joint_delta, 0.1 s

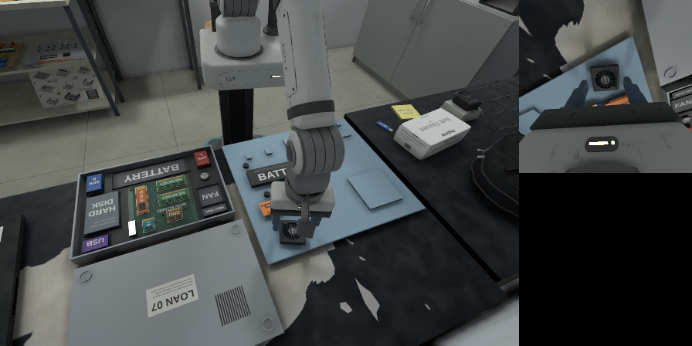R joints -4 54 82 0 44 15, 690 41 50, 0 0 -100, -20 -98 0, 66. Torso joints 486. Base. Camera 942 -93 536, -64 13 -76, 17 99 3

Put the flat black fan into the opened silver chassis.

R500507498500495500500 B500500500
